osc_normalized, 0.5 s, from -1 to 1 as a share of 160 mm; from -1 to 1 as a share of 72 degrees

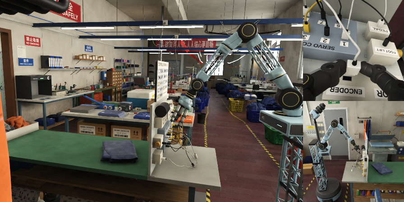R 770 -78 349, 48 1 -87, 0 100 1, 16, tips 0 -22 175, 30 95 176, 0 17 177, -30 107 171. Base. Camera 876 1412 702, 4 -99 -15, -100 -5 3

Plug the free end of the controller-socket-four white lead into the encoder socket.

[0.104, -0.019, -0.051, -0.009, -0.004, 0.003, 0.99, 0.000, 0.000, 0.000, 0.000, 0.000, 0.000, 0.000, 0.000, 0.000, 0.000, 0.000, 0.000, 0.000, 0.000, 0.000]
